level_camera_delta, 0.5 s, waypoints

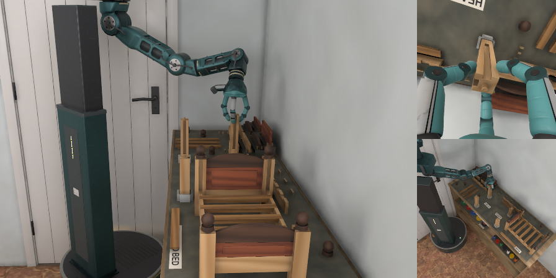R 111 385 1505, 0 100 0, 19 0 98, 34, tips 0 -25 152, 22 13 152, -21 12 152. Base. Camera 580, 1 30 95, 100 -2 0

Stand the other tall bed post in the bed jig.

R499522500500500500485t500507497i489493495m511497496 B500500500
